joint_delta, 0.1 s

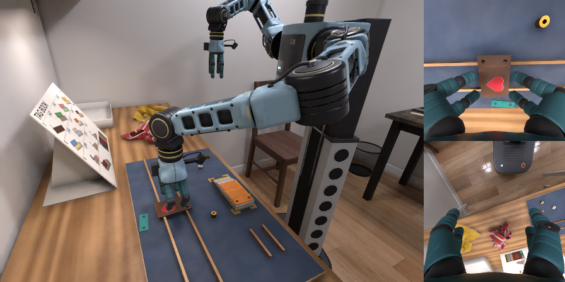R joints -14 136 29 129 -49 69 139, 353 -210 294, 0 0 -100, 0 100 0, 112, tips 19 -66 131, 19 66 131, -19 66 131, -19 -66 131. L joints 73 55 -93 83 -98 71 138, 511 328 38, 1 0 -100, -31 95 0, 49, tips 19 33 116, 19 -33 116, -19 -32 116, -19 33 116. Torso joints 723. Base. Camera 454 801 440, -8 -90 -43, -100 8 2

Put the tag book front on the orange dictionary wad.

L496498499496499496504499t500500500i500501500m500500500r500501501
